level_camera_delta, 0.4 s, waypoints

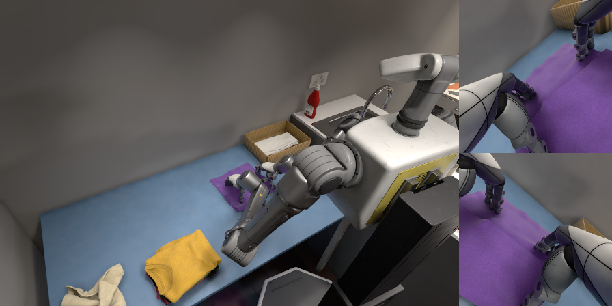R 239 1054 998, -2 100 3, -61 -3 79, 101, tips 9 -8 133, 25 108 136, 7 111 136, -11 111 132. L 95 1061 922, -1 100 3, 46 3 -89, 103, tips 9 9 133, 25 -111 135, 7 -111 136, -12 -111 132. Base. Camera 1081, 4 66 75, 100 -5 0

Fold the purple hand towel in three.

R500485500500500500498t500502501i500503499m500500500r499500500 L500485500502500501496t500498500i500500500m500500500r500500500 B500500500
